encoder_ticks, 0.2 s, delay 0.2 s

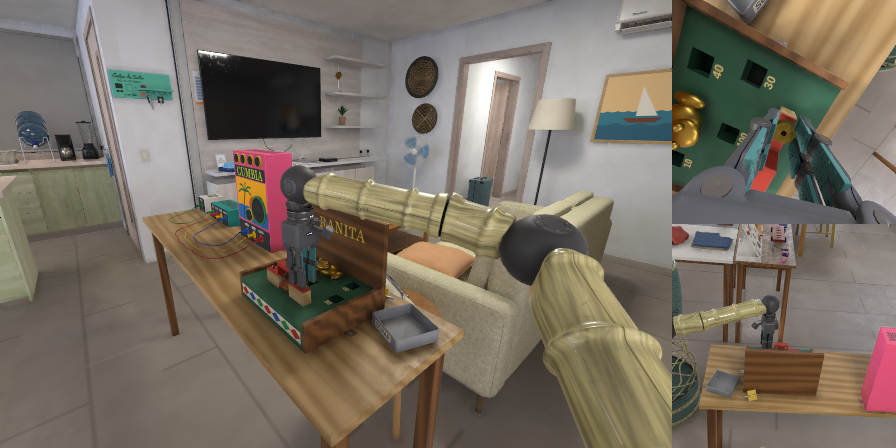R joints 110 26 84 79 107 96 -167, 839 -53 77, -1 0 -100, -65 76 1, 24. Torso joints 403. Base. Camera 142 -16 432, 94 -16 -30, -17 -99 0
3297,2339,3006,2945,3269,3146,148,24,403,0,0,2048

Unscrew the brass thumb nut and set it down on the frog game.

3302,2338,3006,2941,3273,3150,161,18,403,0,0,2048
